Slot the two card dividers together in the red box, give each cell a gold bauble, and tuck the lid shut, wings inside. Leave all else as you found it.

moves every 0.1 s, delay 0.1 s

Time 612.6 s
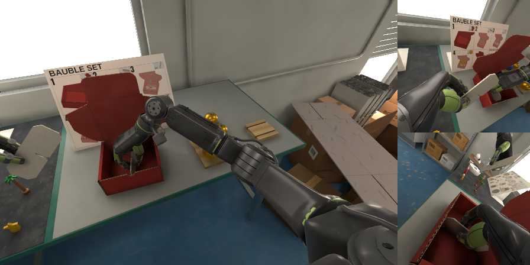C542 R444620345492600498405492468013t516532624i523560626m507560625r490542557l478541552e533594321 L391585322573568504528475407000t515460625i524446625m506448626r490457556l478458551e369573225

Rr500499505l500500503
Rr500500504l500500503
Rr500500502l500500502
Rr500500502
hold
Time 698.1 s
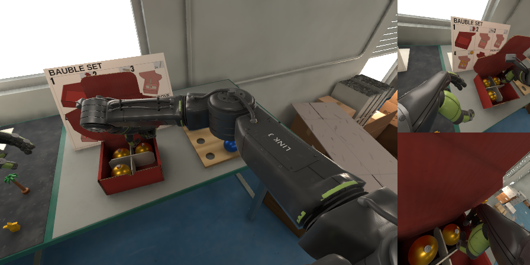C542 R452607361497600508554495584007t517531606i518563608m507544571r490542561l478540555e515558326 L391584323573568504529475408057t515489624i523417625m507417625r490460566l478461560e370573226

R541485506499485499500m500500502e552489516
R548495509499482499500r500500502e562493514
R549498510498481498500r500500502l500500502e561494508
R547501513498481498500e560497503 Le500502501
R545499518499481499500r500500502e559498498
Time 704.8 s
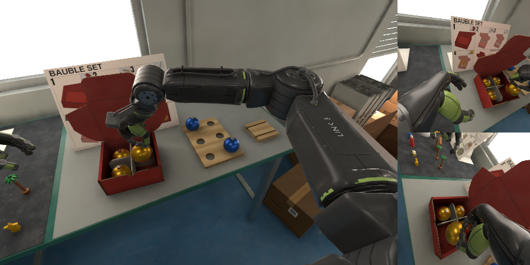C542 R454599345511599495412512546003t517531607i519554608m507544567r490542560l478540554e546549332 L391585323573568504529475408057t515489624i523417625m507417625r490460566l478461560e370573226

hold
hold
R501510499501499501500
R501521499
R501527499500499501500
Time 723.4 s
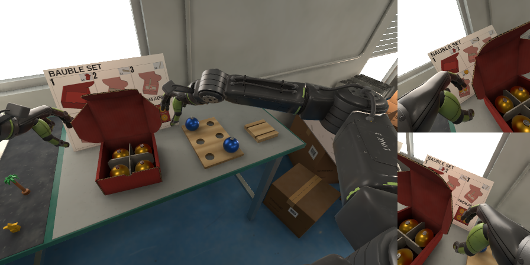C542 R474591374460592501458480589055t515511624i523581625m506582625r490540566l479539560e576556326 L402590351532592525517520404055t515488624i524418625m507418625r490460566l478461560e376575244

R494486512485494504500 L498486514491507487500
R494487513485494504500 L498486514491506488500
R494488512486494504500 L498488513490506489500
R495490509488494503500 L498489511492505491500
R496492507490496503500 L499491508494504493500
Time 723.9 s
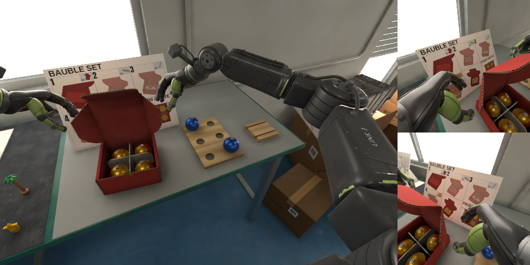C542 R470584380455585472448501586055t515511624i523581625m506582625r490540566l479539560e567555329 L402583358554584502506499400055t515488624i524418625m507418625r490460566l478461560e385567261

R498495503494498502500 L500495503497502496500
L500498500
R500498498
hold
hold
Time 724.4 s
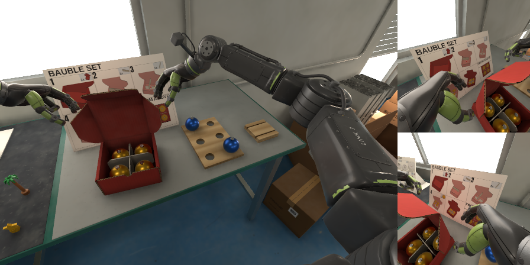C542 R469582382454580462445508583055t515511624i523581625m506582625r490540566l479539560e561556331 L402581360560580495502493400055t515488624i524418625m507418625r490460566l478461560e390562267

L501499499
R499499498 L502499499
R492499491e498496501 L511499500500501500500
R485500484501501500500 L520500501499502500500
R482499480501502500500 L525500498499502500500
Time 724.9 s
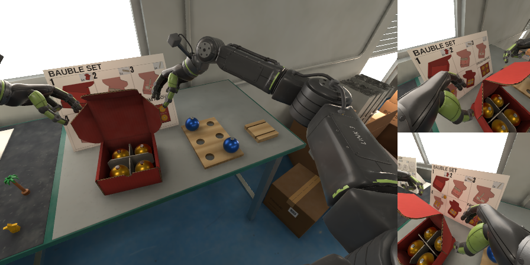C542 R466582380454580462445508583055t515511624i523581625m506582625r490540566l479539560e561555330 L405581361560580495501493400055t515488624i524418625m507418625r490460566l478461560e390563267

R482499479 L526500495500502500500
R480498479500501500500 L527499495
R480499480501501500500 L527499496501500501500
R483501481504500500500t502500500 L522501492504500502500t502500501
R489502480508500500500 L517503486509500504500t502499501
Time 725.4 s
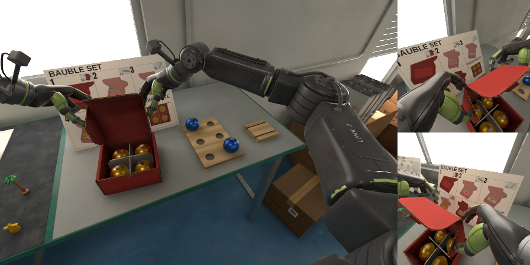C542 R456582370453581465447506585055t513511624i523581625m506582625r490540566l479539560e559554331 L419582359558581494499493400056t513489624i524418625m507418625r490460566l478461560e390567266

R497505477512500501500t503501500e512495498 L512506480512500506500t503499501e480517472
R504508474516500501500 L509509476514500508500
R507512474516500500500 L508513476513499509500
R506515476515501499500t503501500 L507515478511499509500t502500500
R506519480514501497500 L505518481510500510500i500501500
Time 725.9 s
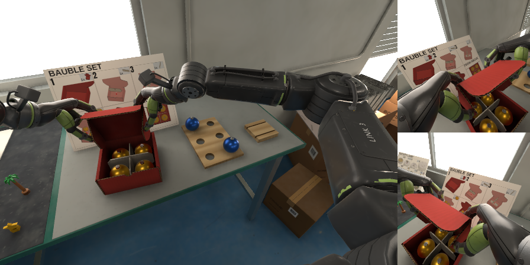C542 R456587359453587486447485583055t514512624i523582625m506582625r490540566l479539560e566552330 L424587349546587514500516401055t515488625i524417625m507418625r490460566l478461560e380575252

R507521483514501495500 L503520483509499511500
R508523487514501494500 L501522485508499511500
R508523490514501494500 L500523487508500512500m500501500
R506521493513500495500e499510500 L500520491507501511500t500495499i500503500m500503499r500500499l500500499
R504517495511499495500 L500516494506501509500t500492499i500504500m500504499r500500497l501500497
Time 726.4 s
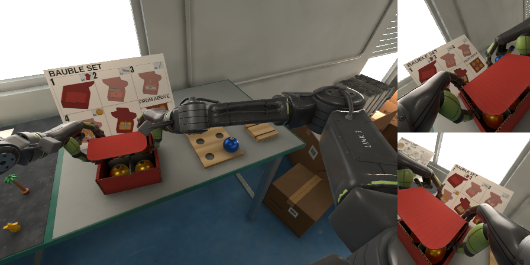C542 R460599352461592511446468578056t516511624i524583625m506582625r490540566l479539560e569558329 L424599342527591530495532405056t515489625i524417625m507418625r490460566l478461560e376582239

R502510498i500498500 L500510497503500505500
R501504499502500499500 L499505498501500502500i499504500m500503500r500500497
Rt501502501 Lt500499500r500500497l500500498
Rt500502501i500498500 Lt500501500i500502500r500499498
Lt500502500i500501500m500501500l500499499
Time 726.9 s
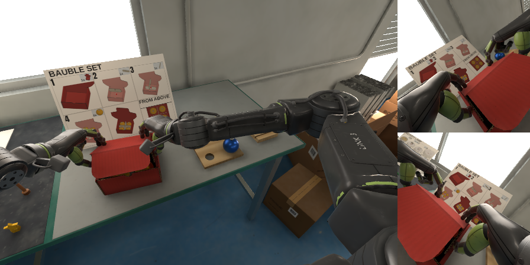C542 R461603352464592518444464575055t516511625i524582625m506582625r490540566l479539560e568561329 L423603341522591534492537407046t515482624i524420625m507421625r490460562l479461556e375584236

Rt500502500 Lt500503500r500499500
R501498500 L499499500r500500501l500500501
R504492505 L494493503t500504501i500498500m499497501r500501505l500501504
R507484511t500500499 L487487507499500500500m499496501
R508473512498502498500i500501500 L481485512497501499500t500503500i500498500m500497500r500500502l500500502
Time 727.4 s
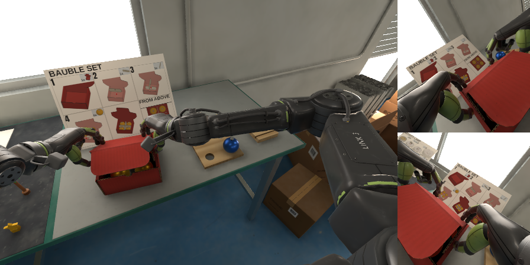C542 R462601353465592518444464575053t516513625i524581625m506582625r490540566l479539560e569560329 L421601342522592534492536407052t515486624i524419625m506420625r490460564l479461558e376584236

R509465509495504496500t499498500 L477488516494503496500r500500501l500500501
R508455504492507494500e495464500 L475496519490506494500
R507451499489510492500e488460500 L474503522488507492500
R500454493488510491500e478464501 L475506522487507491500
R492461489488509492500e471469501 L477507520488507492500
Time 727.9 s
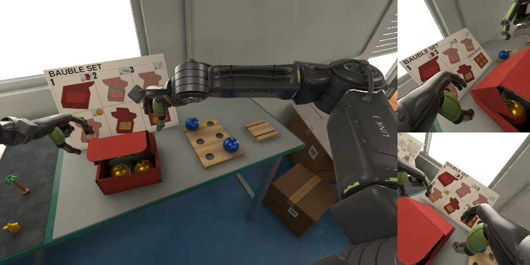C542 R466580356475597509452480585055t515511625i524581625m506582625r490540566l479539560e568544328 L409599352533593516486521403055t515488624i524418625m507418625r490460566l478461560e378578246

R481474485489509492500e461473501 L486514518489507493500
R470487481490508493500 L496522515489507493500
R463495478491507493500 L502525512490506494500
R458498476491508493500 L505524509492504496500
R459499476492508494500 L507519505494503497500
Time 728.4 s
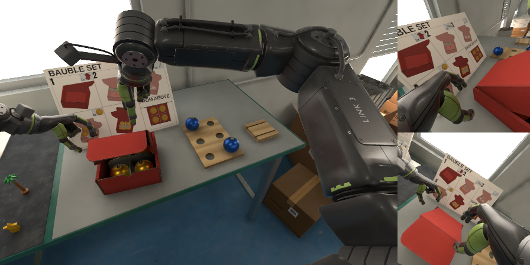C542 R452571346489599491464504593055t515511625i524581625m506582625r490540566l479539560e546532329 L405609360546588491475504403055t515488624i524418625m507418625r490460566l478461560e392573267

R467499480494506496500 L505510502
R478498487496504497500
R490499493e484497495 L501499498
hold
hold
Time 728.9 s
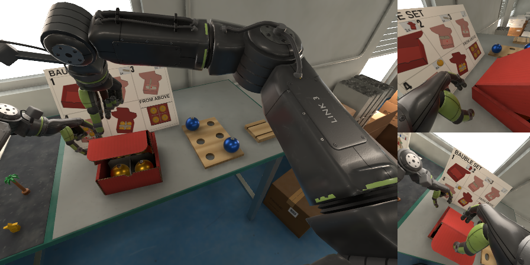C542 R439571338495598483473515595055t515511625i524581625m506582625r490540566l479539560e526529325 L407613361548587487473500404055t515488624i524418625m507418625r490460566l478461560e401570275

R502499500
hold
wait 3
R502498500
L501498497
hold
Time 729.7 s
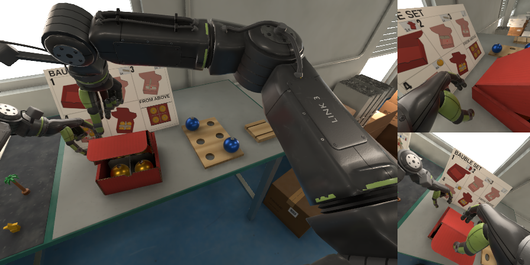C542 R439571338494598483473515595055t515511625i524581625m506582625r490540566l479539560e526529325 L407614361548587487473500404055t515488624i524418625m507418625r490460566l478461560e401570274

hold
L502499498
R502500499
R502507497 L507503498
R503516495502500500500 L513508496
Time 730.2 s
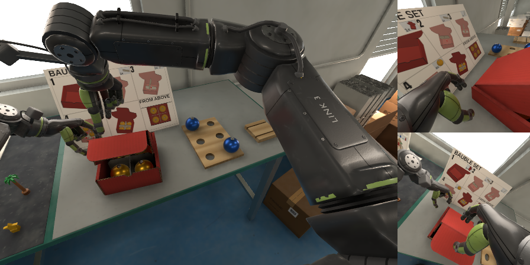C542 R439571338494598483473514595055t515511625i524582625m506582625r490540566l479539560e526529325 L407614361548587487473500404055t515488624i524418625m507418625r490460566l478461560e400571274

R504523493503500500500 L516511495
R504525492503500500500 L516511495500501499500
R503522494503500499500 L514509495
R502519497504500499500 L510505496500500500500
R501515497508500499500e495501499 L506503497
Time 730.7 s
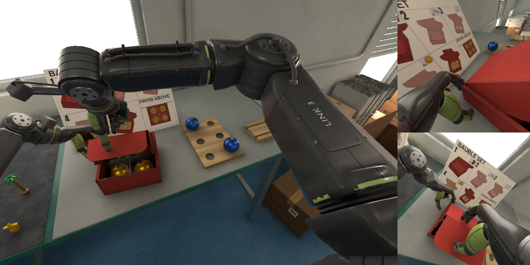C542 R441583336495599489473510596055t515511625i524581625m506582625r490540566l479539560e526533327 L414620359548587486472500404055t515488624i524418625m507418625r490460566l478461560e397578269

R501512496512500499500e493496497 Li500501500
R501511496515500500500
R501513498516501501500t500501499
R500515500515501502500t500502499 Li500502500
R500517502513500503500
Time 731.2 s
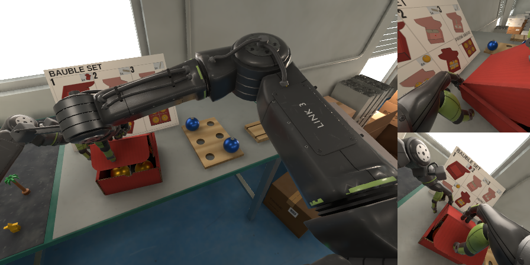C542 R440591336495599513474486595057t515510624i524582625m506582625r490540566l479539560e523533326 L415620359548587486473500404056t515488624i524417625m507418625r490460566l478461560e397579269

R500517505510500502500 Li500503500
R499516506507500502500t501504500
R500511505504500501500
R501505502t501505501
R501501501 Li500503500
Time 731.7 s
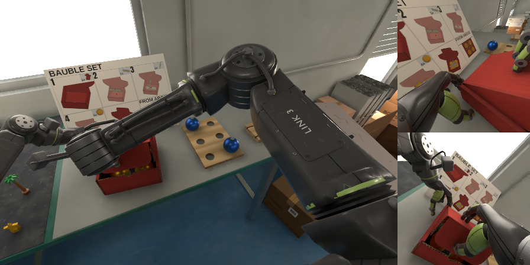C542 R440598338492596527474472592057t515510624i524582625m506582625r490540566l479539560e520537326 L415620359548587486473500404056t515488624i524417625m507418625r490460566l478461560e397579269

Rt501505501 Li500504500
Rt501506500
hold
hold
Rm501499500
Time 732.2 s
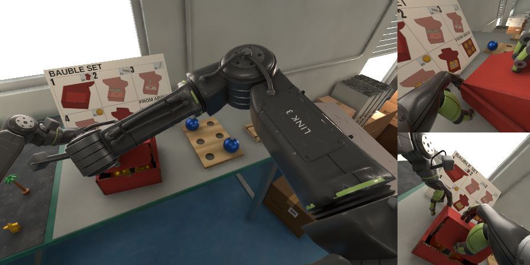C542 R439598338492596527474472592055t515511625i524582625m506582625r490540566l479539560e520538326 L415620359548587486473500404055t515488624i524418625m507418625r490460566l478461560e397579269

Li500504500
R501500501501500501500i499500500
R501503501503500501500m500499500
R501505501504501501500
R502505501504501501500r500500501
R502505500504500502500i501500500e497501499
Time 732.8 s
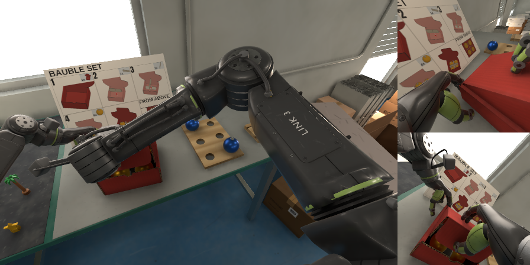C542 R439600339491594532475467591055t515512625i523582625m507581625r490540565l479539560e519538326 L415620359548587487473500404055t515488624i524418625m507418625r490460566l478461560e397579269

R502506499505500502500m499500500 Li500505499
R502505499505500501500
R502505498505501501500t501504499m500501500
R502505498505501502500r499500501
R502504497504500502500 Li500504500
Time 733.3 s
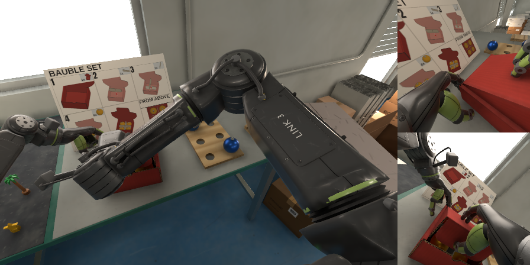C542 R440603338489591540476459588054t515512624i524582625m506582625r490540566l479539560e516540325 L415620359548587486473500404055t515488624i524419625m507418625r490460566l478461560e397579269

R502504496504500501500
R502504496504500501500r500500501
R502502496
R502501497498500500500t500504500 Li500502501
R502500498494500498500 Li500501501
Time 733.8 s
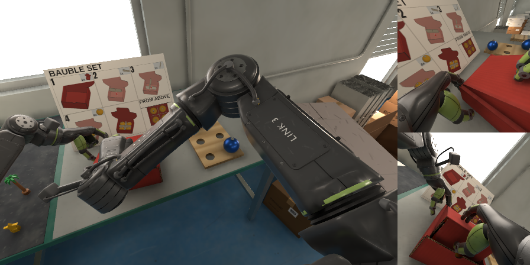C542 R440605336488589544476454586055t515512624i524582625m507582625r490541567l479539560e515542325 L415620359548587486473500404054t515488624i524421625m507418625r490460566l478461560e397579269

R502499498489501497500r500499499
R502499498487501497500t500504501m500498500 Li501500500
R502501498488500497500i499497500m499496500e507496502
R502502497490500497500 L502499499
R502502497490500497500m499495500 Li500499500
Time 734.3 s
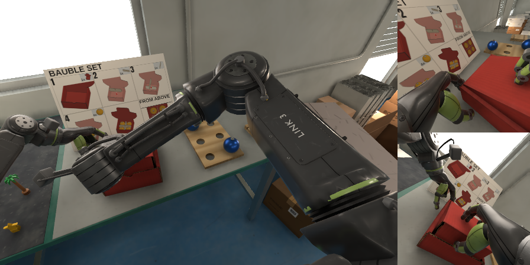C542 R441605335493596526475473593055t515514625i524583625m507585625r490540566l479539560e518540326 L415620359548587486473500404054t515488624i524420626m507418625r490460566l478461560e397579269

R502503497491500498500i500498500m500495500
R502503497492500498500t500498500i501500500 Li499499500
R502504497493500498500t500497499m500495499
R502504497493500499500i500501500
R502504498494500499500
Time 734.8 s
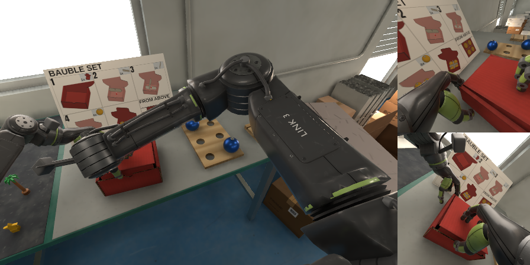C542 R441607333497599512474488596053t515513625i524581625m506582625r490540566l479539560e520541327 L415620359548587486473500404055t515488624i523419626m507418625r490460566l478461560e397579268

R501504499495500498500t500499500m500497500
R501505499496500498500
R501505498496500499500m500499501
R501505498496500500500m500500501
R501505499m500501501
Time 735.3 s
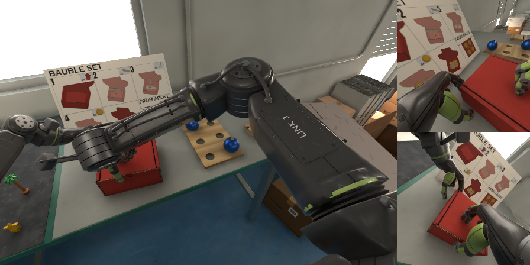C542 R442610332499600503474497596054t515512624i524583625m506579625r490540566l479539560e520543327 L415620359548587486473500404055t515488624i523419626m507418625r490460566l478461560e397579269

R501505499498500500500m500501500
R501499499500500500500m500502500
hold
Rm501502501
R501499500499500500500
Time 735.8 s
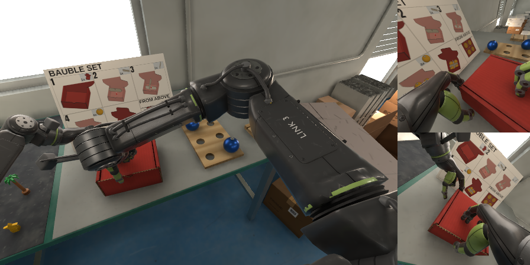C542 R441610332499600502474498596054t515512624i523582625m506580625r490540566l479539560e521544327 L415620359548587486473500404055t515488624i523419626m507418625r490460566l478461560e397579269

hold
Rm500502500
R501497500t500493500i500507500m500509500 L499497499t500507500i500492499m500493500
R501489500t500481500i500518500m500524499 L491490498t500519500i500481499m500481500
R502478500500500500500t500477499i500523499m500528499 L483482497t500523499i500480500m500477501
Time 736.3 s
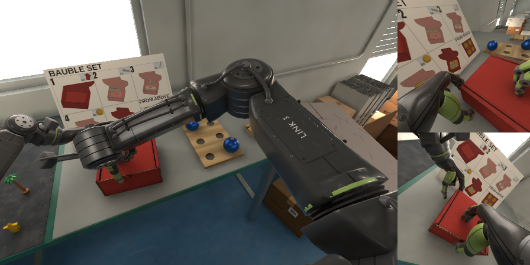C542 R442609332499600501474499596062t515508624i524586626m506586625r490540566l479539560e521544327 L414620359548587486472500404062t515492624i523414625m507414625r490460566l478461560e397579269

R505471500m500517499 L478476493500499500500m500483500
R510468502m500505500 L476472488499497500500i500494499
R523471505500500502500e527484504 L475468479498493500500i500497499
R534474507500500504500e540485506 L477466470497490500500
R540476509501500504500e546489505 L479465465496488500500
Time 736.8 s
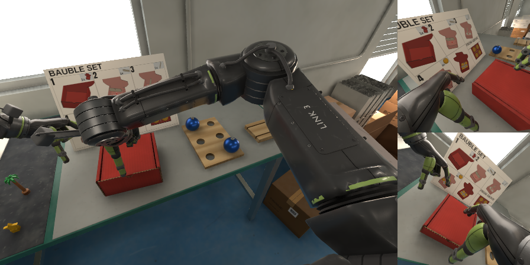C542 R449595334497600502474498596096t515488623i524606624m507607625r490540566l479539560e528537328 L401606352549586488480498402096t515512623i523396625m507393625r490460566l478461560e390574263

R542478509501499504500e549493503 L481466466497488499500
R542480509500499504500e550495500 L485473472497490499500
R539481509500500503500 L489481480498493500500
R530486507500500502500 L495490490499497500500
R521490505501500502500
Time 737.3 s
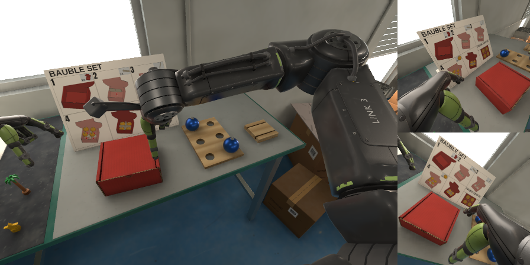C542 R469584339490599503473495596096t515488623i524606624m507607625r490540566l479539560e554533329 L392592338551586494498494400096t515512623i523394624m507393625r490460566l478461560e375571245

R511494503
R505497501500500500500
hold
hold
L501498499
hold
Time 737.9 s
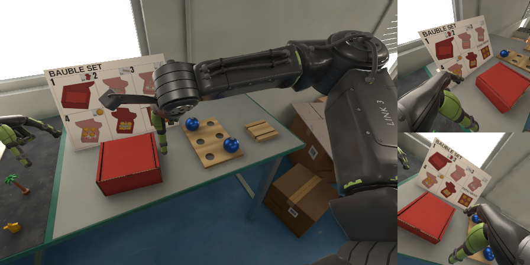C542 R473582340489599503473494596096t515488623i524606624m507607625r490540566l479539560e561533328 L392592338551585493498493400096t515512623i523394624m507393625r490460566l478461560e375571245

hold
hold
L500499500
hold
L501499500
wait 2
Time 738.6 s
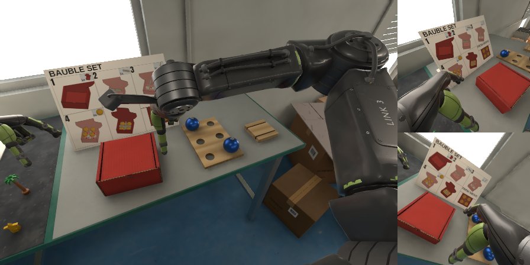C542 R473582340489599503473494596096t515488623i524606624m507607625r490540566l479539560e561533328 L392592338551585493498493400096t515512623i523394624m507393625r490460566l478461560e375571245

hold
hold
hold
hold
hold
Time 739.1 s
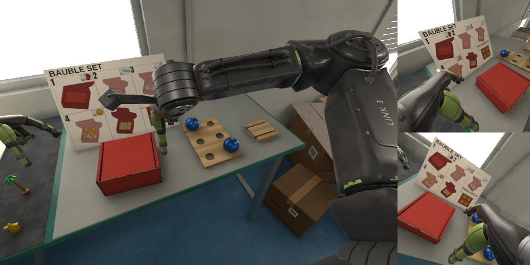C542 R473582340489599503473494596096t515488623i524606624m507607625r490540566l479539560e561533328 L392592338551585493498493400096t515512623i523394624m507393625r490460566l478461560e375571245

hold
hold
hold
hold
hold
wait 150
done
